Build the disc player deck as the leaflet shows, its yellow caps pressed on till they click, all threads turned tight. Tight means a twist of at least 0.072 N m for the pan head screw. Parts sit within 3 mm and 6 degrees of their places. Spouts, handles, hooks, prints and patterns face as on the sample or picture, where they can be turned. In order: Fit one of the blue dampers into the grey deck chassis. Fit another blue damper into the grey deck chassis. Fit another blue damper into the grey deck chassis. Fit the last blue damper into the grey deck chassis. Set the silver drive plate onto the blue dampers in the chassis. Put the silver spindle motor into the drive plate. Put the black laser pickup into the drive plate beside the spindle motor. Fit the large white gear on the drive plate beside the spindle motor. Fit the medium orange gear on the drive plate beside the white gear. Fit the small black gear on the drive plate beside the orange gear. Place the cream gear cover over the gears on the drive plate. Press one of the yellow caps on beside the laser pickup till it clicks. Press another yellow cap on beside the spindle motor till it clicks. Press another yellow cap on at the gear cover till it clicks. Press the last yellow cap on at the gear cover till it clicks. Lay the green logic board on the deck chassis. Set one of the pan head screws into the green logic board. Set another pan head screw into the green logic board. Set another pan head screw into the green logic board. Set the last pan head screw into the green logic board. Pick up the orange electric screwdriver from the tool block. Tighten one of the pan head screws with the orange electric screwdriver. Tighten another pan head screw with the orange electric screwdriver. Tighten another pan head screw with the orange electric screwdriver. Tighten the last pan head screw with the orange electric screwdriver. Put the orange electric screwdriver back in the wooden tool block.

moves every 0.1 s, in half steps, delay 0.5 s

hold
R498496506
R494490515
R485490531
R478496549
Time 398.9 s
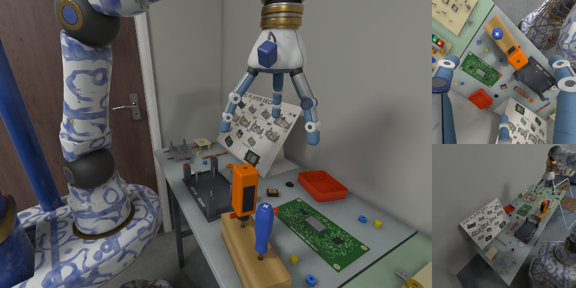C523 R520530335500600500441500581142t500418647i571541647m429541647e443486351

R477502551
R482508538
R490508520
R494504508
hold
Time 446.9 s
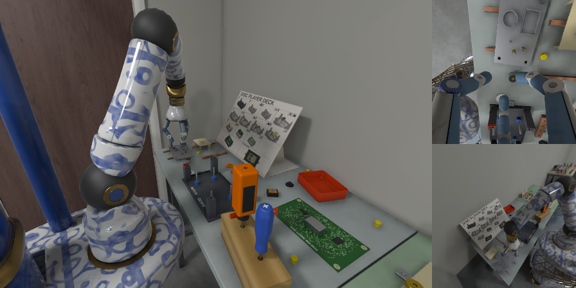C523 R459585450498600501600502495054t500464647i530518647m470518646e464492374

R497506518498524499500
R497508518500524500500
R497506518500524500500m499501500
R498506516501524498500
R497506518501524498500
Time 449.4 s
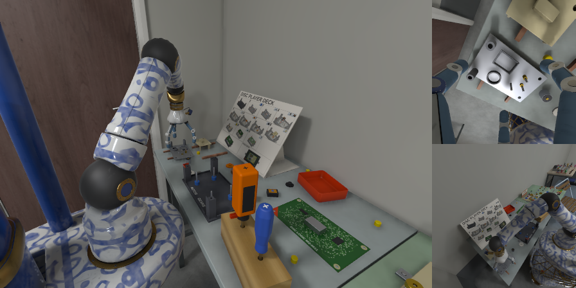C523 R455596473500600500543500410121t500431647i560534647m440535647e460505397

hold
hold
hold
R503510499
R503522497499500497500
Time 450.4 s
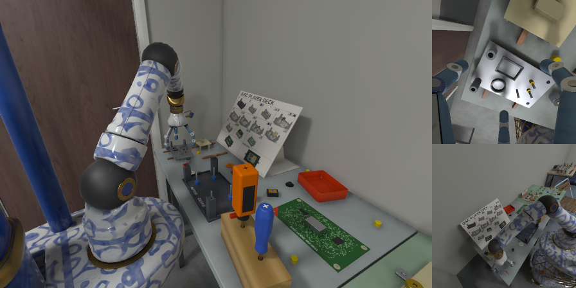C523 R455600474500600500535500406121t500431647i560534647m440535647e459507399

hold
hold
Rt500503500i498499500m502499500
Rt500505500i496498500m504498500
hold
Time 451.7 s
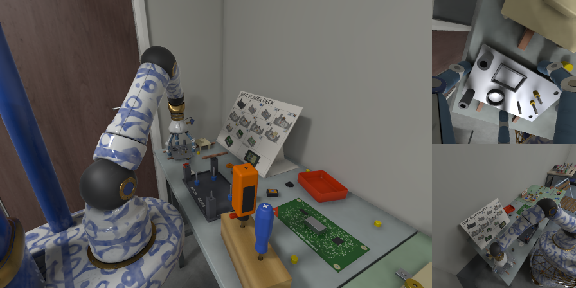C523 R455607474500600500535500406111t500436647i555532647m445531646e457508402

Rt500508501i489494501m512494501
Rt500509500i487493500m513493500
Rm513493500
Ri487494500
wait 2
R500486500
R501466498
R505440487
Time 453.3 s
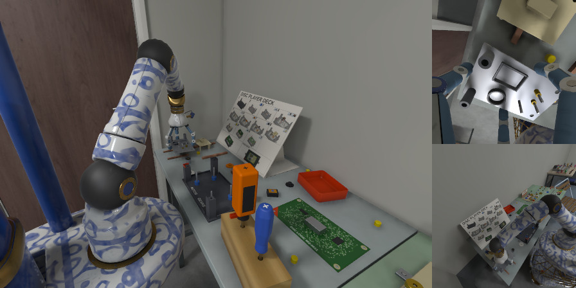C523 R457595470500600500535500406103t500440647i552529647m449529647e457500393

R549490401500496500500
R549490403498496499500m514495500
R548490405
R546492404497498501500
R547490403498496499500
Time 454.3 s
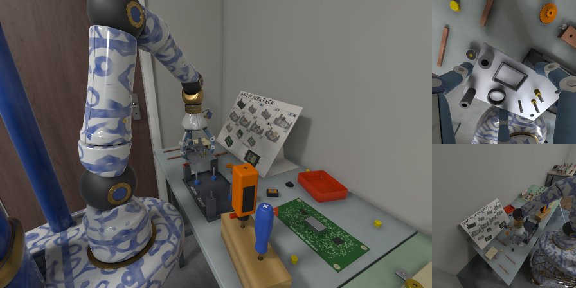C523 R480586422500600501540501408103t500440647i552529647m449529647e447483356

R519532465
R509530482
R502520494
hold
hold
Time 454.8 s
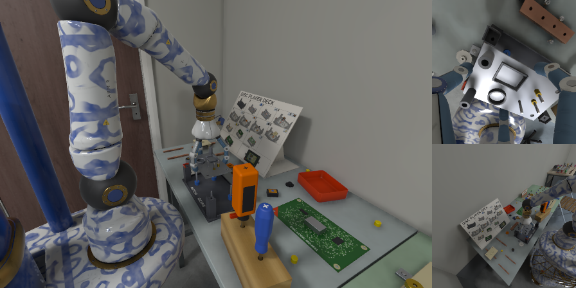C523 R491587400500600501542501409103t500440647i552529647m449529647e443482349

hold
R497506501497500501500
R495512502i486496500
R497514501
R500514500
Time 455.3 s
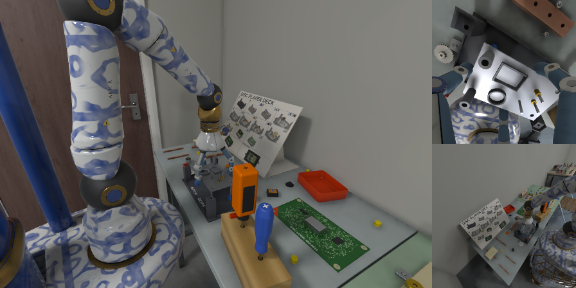C523 R493592396500600500542500409103t500440647i552530647m449529647e445482350

R500522500500502500500
R500530500
R500534500
R500532500
R500526500
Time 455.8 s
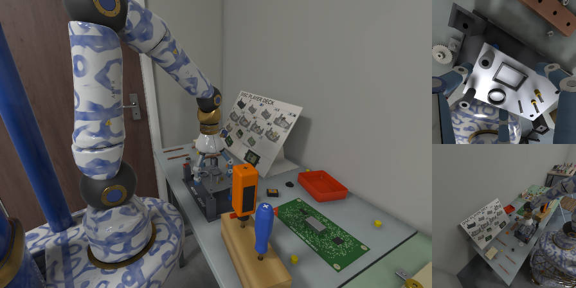C523 R492595397500600499542499409103t500440647i552530647m449529647e447483352

R500520500t500505500i490496500m511496500
Rt500502500i497499500m504499500
R500502500t500499500i501500500m499500500
Rt500499500i501501500m499500500
Rt500498500i501501500m499501500
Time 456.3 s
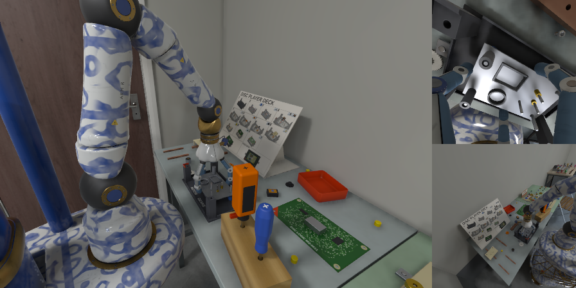C523 R492603397500600499542499409103t500440647i552530647m449529647e452484355

Rt500497500i502501500m498501500
Rm498501500
hold
Rm499501500
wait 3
R500494500
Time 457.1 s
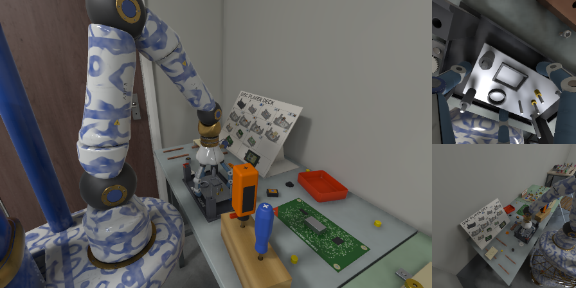C523 R492604397500600499542499409111t500436647i555532646m445531647e453484356

R500488500
R500480500
R500474500
R498466499
R498458499
R498450504500496500500
R496448509500492500500
R490450520500488500500
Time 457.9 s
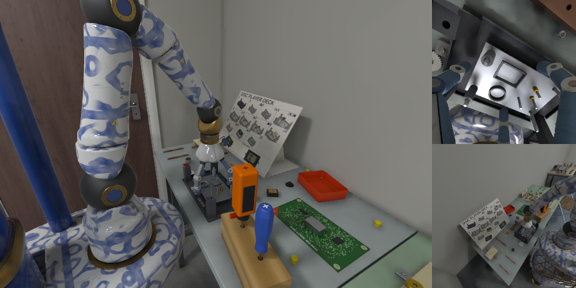C523 R492601397500600499542499409111t500436647i555532646m445531647e450483354

R485458531499482502500t500503500i497498500m503499500
R481470540499476502500t500509500i492495500m508496500
R477484545500472500500t500512500i489493500m511494500
R476494548500470500500i489494500m511494500
R475502550500468500500t500506500i489494500m511494500
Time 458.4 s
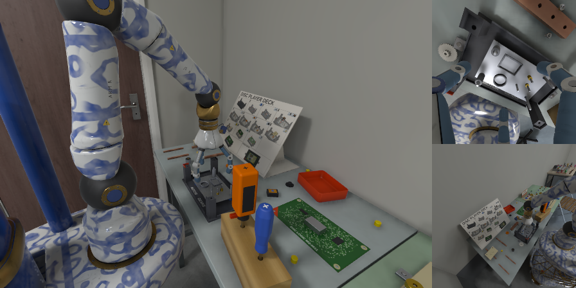C523 R491588399500600499546499411111t500436647i555532646m445531647e443482349

R475508550502468501500t500504500i489494500m511494500
R476510548502468501500t500505500i490494500m510494500
R474510548502470501500t500507500i490494500m510494500
R475510550502470501500t500511500i490494500m510494500
R475510550500468500500t500512500i490494500m510494500
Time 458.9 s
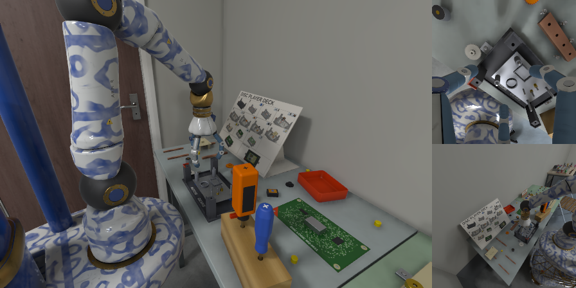C523 R485584410500600499567499426083t500448647i542524646m458524646e445482352

R476510548500468500500t500512500i496498500m504497500
R476510548502470501500t500513500i496498500m504498500e525510528
R476510548502470501500t500503499i496497499m505497499
R476510547502470501500t500502500i499499500m502499500
R477512545502472501500t500502500i499500500
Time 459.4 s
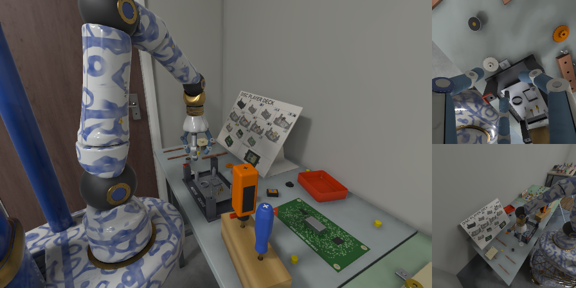C523 R479587423500600499585499447052t500461647i527516647m473516647e449484359

R479514541502474501500t500507499i496498499m504498499
R480516537500476500500t500502500i500500501m499500500
R483518532500480500500t500501500m499501500
R486520529502482501500i502501501
R491522522502486501500
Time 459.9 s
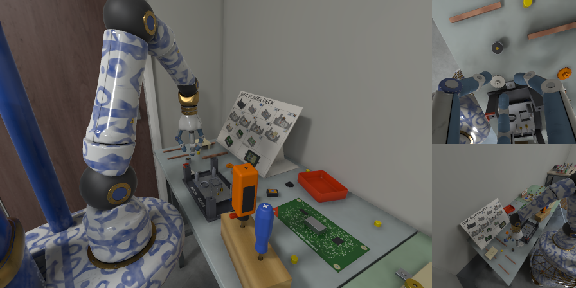C523 R472590436500600499596500472038t500470647i523513646m477513646e455487367

R494520515501490498500
R495516507
R497512501
hold
hold
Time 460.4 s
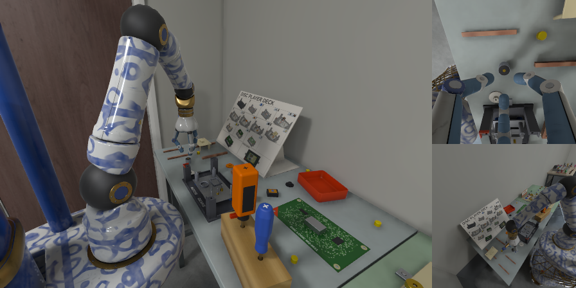C523 R468595444500600500599500490037t500474646i523513647m477513646e459491375

R500500500
hold
R502502501
R503508499501500503500
R501518498
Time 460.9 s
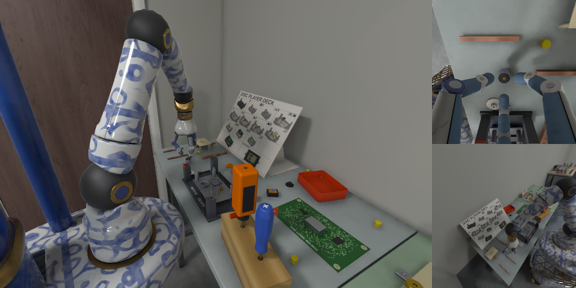C523 R468598445501600500600499492037t500474646i523513647m477514646e459492377

R500526500
R501528503
R502524501
R501518498
hold
hold
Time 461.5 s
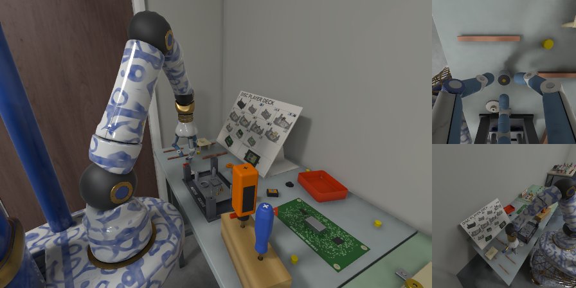C523 R468601445499600500600501492037t500474646i523513647m477514646e461493378

hold
Rt500505500i495497499m504498500
hold
Rt500505500i495497500m504498500
Rt500505500i496498500m504498500
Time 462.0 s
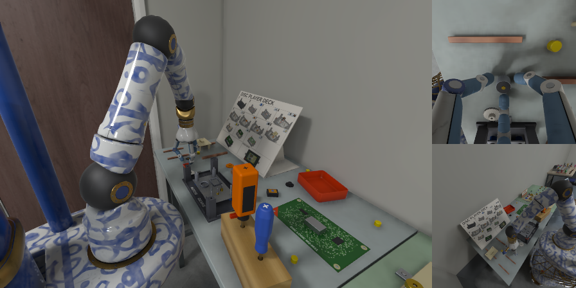C523 R468605445499600500600501492037t500474646i523513647m477514646e462494380

Rt500505500i496498500m504498500
Rt500505500i496497500m504497500
Rt500505500i496497500m504497500
Rt500502498i497498498m503498498
Rt500505497i493496496m507496496
Rt500508495i489493493m511493494
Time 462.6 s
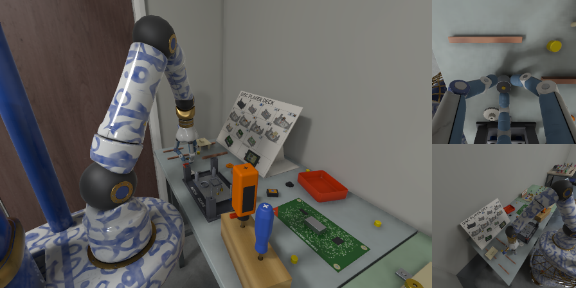C523 R468605445499600500600501492023t500482647i517510647m482511646e462494380

Ri489494494m510494495
hold
Rt500508497i490495495
hold
hold
R500484500
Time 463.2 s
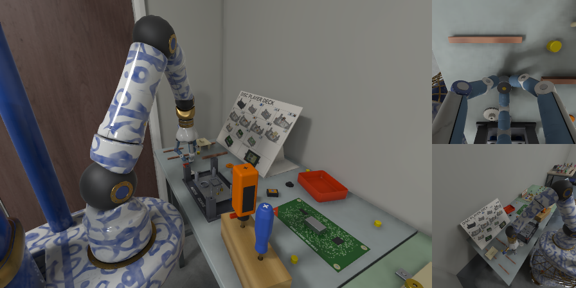C523 R468605445499600500600501492019t500483646i515508646m484510646e462494380

R502468496500498500500
R506446481500492500500
R513436462500486500500
R524442436500478500500
R532460418500470500500
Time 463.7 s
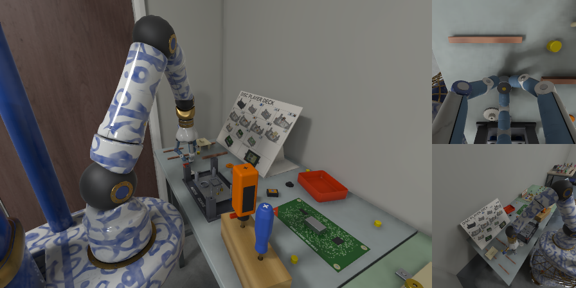C523 R468605445499600500600501492019t500483646i515509646m484510646e461493379

R536472407500466500500
R538476403498464499500
R536478402498462499500
R537480401497462501500
R539488401497464501500
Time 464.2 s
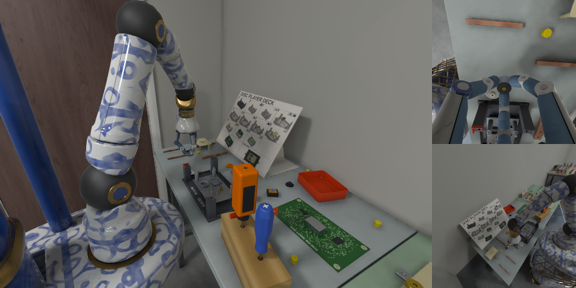C523 R472592435500600501600500504019t500483646i515509646m484510646e455486365

R537500405498464499500
R531526420498470499500
R523548440498478499500
R514552467498488499500
R505540487
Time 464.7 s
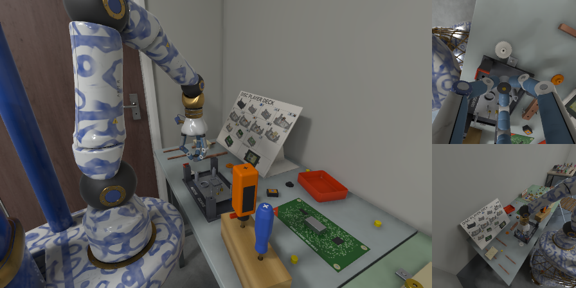C523 R481586410499600501593500536019t500483646i515509646m484510646e441482350

R501520498
R500506500500500500500
R500500500
hold
hold
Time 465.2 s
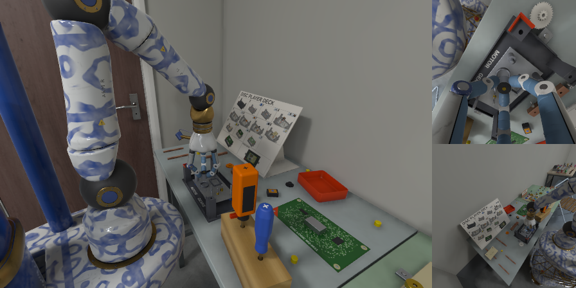C523 R487594395499600501584500554019t500483646i515509646m484510646e442482349

R499504502498500499500
R497510501496500500500
R497512501
R499512502
R500512500
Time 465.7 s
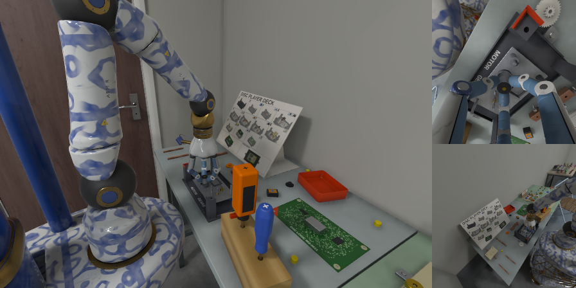C523 R487596395499600500584500554019t500483646i515509646m484510646e443482349

R500512500t500506497i493496496m507495496
Rt500502499i498499499m503498499
Rt500499500i501500500m499500500
Rt500499500i501501500m499501500
Rt500498500i501501500m498501500
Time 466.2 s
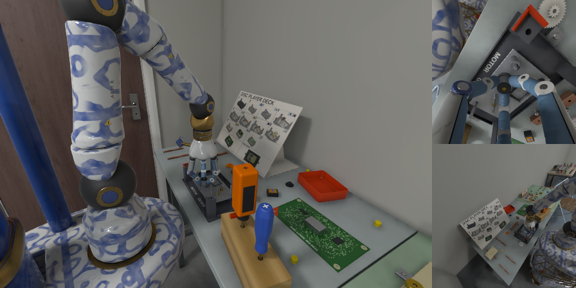C523 R486599395499600498584501554019t500483646i515509646m484510646e446482351

Rt500498500i502501500m498501500
Rt500497500i502501500m498501500
Rt500497500i502501500
Ri502501500
hold
Rt500499500
hold
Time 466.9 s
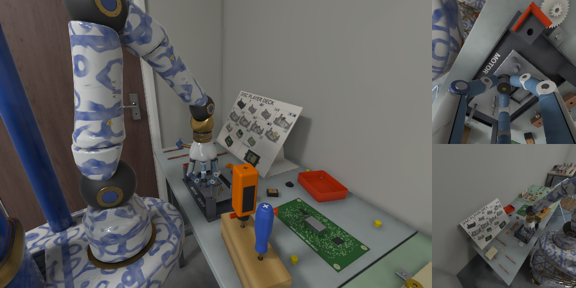C523 R486600395499600499584501554025t500480646i517510646m481511646e446482351

hold
R500484500
R504466500500498500500
R525450497500490500500
R550446495500478500500t500497500i503502500m497501500
R579464492500466500500t500491500i508505500m492504500
R598488489500456500500t500491500i508505500m492504500
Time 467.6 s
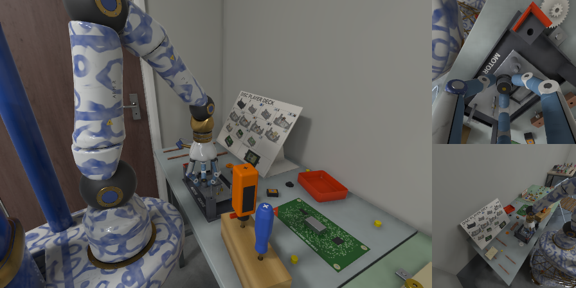C523 R486599395499600499584501554029t500477646i519511646m480512646e445482351

R609502489500454500500
R611504488501452498500
R609504489501452498500m499501500
R609504489501452498500e579524502
R604506489501454498500
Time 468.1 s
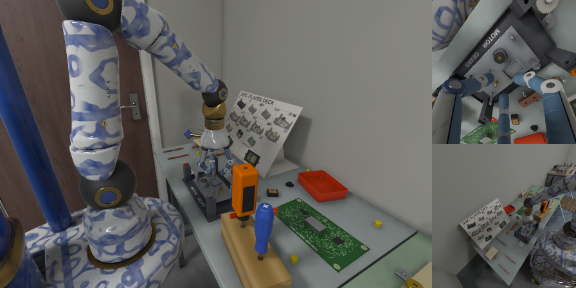C523 R501589393499600499570501572043t500470646i525515646m475514646e449483351

R600512489501456498500
R584524491501462498500
R567536495501470498500
R540538497501482498500
R518534499501492498500
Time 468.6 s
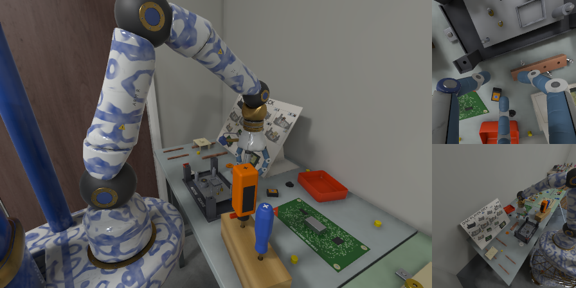C523 R529590390499600499534501594048t500468646i528517646m472516646e469488353

R504520500
R500508500
hold
hold
R499514502501498498500
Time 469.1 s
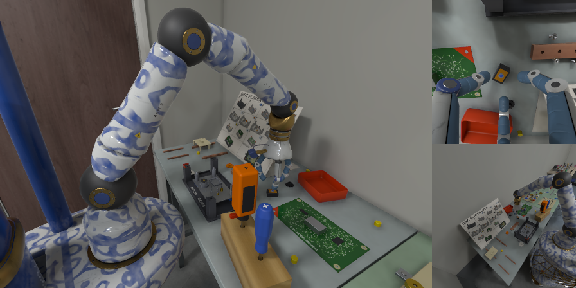C523 R544598389499600500512500599049t500468646i528517646m472516646e483495353

R499528502
R497532501500498500500
R498524499
R500514500
hold
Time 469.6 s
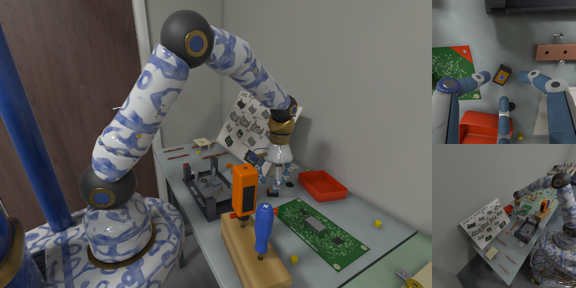C523 R544600389500600500511500599049t500468646i528517646m472516646e483496354

hold
Rt500502500i498499500m502499500
Rt500504500i497498500m504498500
Rt500504500i497498500
Rt500504500i497498500m504498500
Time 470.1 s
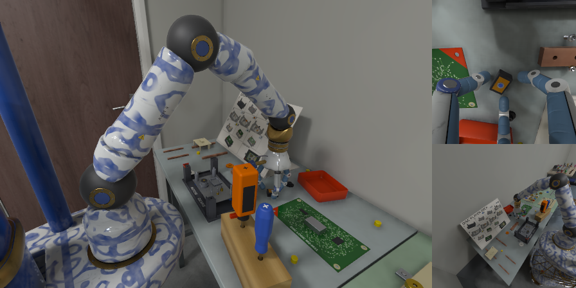C523 R544606389500600500510500599049t500468646i528517646m472516646e486497354

Rt500504500i497498500m504498500
Rt500504500i497498500m504498500
Rt500504500i497498500m504498500
Rt500504500i497498500m504497500
Rt500499500i496498500m499500500
Rt500501499i499499499m502498499
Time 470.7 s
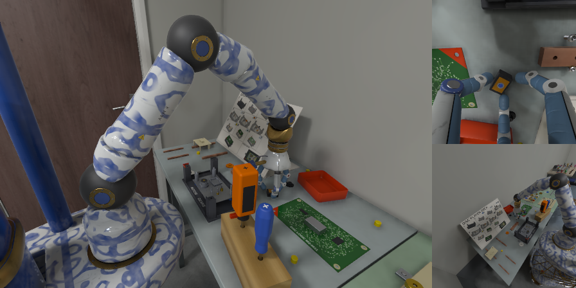C523 R544606389500600500510500599038t500473646i524514646m477514646e486497354

Rt500505498i495497498m506496497
Rt500509497i492495497m511494496
Rt500507498i494496498m507495497
Rm505496498
Rt500507498i496495498m502496499
hold
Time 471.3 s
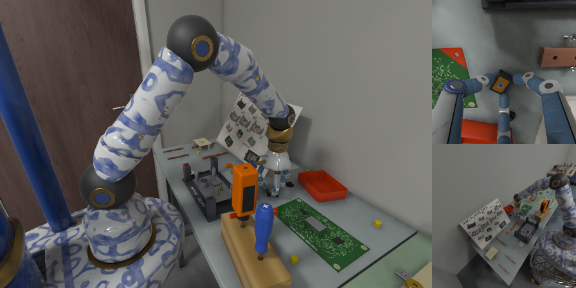C523 R544606389500600500510500599033t500475646i521512646m479512647e486497354

hold
R498484499i497494497
R496470500500494500500
R483456504500478500500
R469454507500462500500
R456464508500448500500
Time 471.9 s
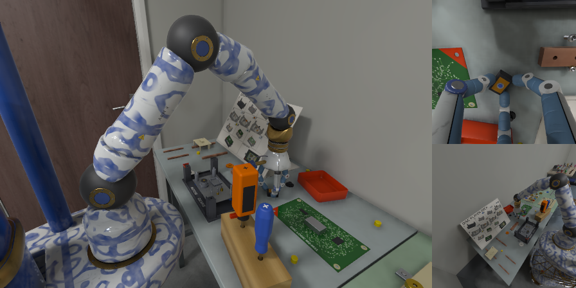C523 R544606389500600500510500599028t500476647i519513646m483511646e486497354

R449480509500438500500
R448490511500434500500t500508496i497493498m502495498
R448494511499434502500t500509496i496493498m503495498
R448494511499436502500t500510496i495492497m505494497
R447494508499436502500i494492497
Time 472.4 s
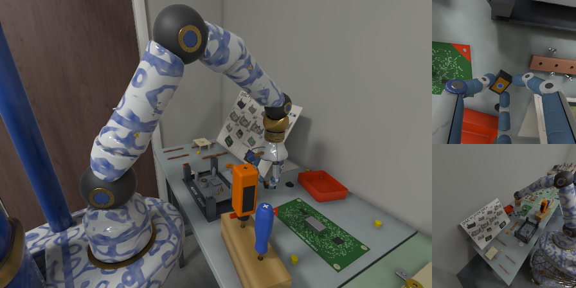C523 R538596390501600500486500599029t500476647i519512645m483511646e478493352

R446492510500434500500
R448492511500434500500
R448494511500434500500i495492497m504494498
R448494511499434502500
R449494509499436502500
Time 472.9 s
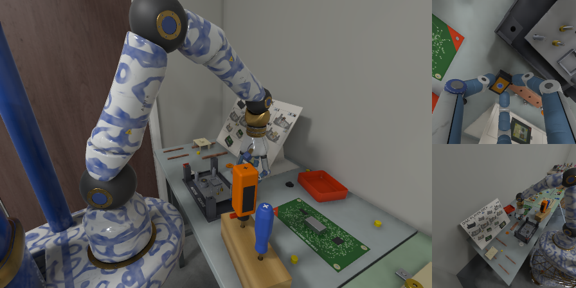C523 R524594393500600500433500574028t500476646i519511645m483511645e470488350

R449494509500436500500
R446496510500436500500
R446500510499436502500
R450506510499436502500i495492497m503494498
R455512509502442501500
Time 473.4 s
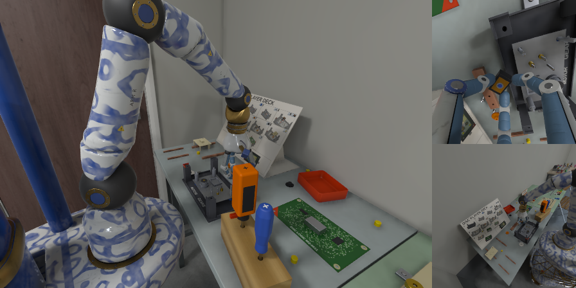C523 R511593395500600500403501524028t500476646i519511645m483511646e461485349

R467520506502458501500
R481522503500478500500
R493514501499492502500t500509497i497493498m500495499
R497506501t500507497i498495499m499496499
hold
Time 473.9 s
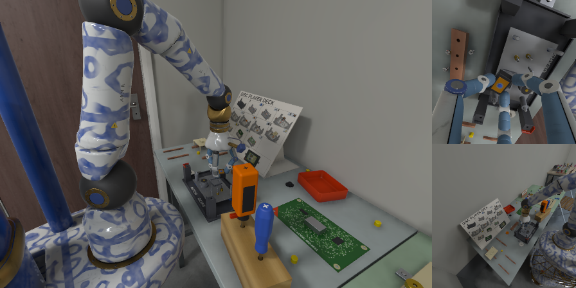C523 R497593398501600500405501468028t500476646i519511645m483510646e452483349

Rt500509496
R500500500501498498500
R501502498503494497500
R502506496504490495500
R502510496503490497500
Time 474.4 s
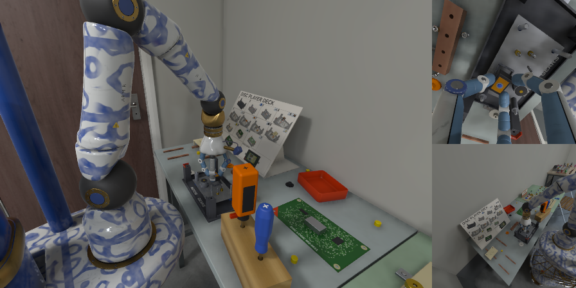C523 R495597399500600500409500458029t500476646i520511646m482510646e454483350

R501514498502494496500
R501514498501498498500
R498510499t500506498i498496499m500497500
R500506500t500502500i499498500m500499500
Rt500499500i501500500m499500500
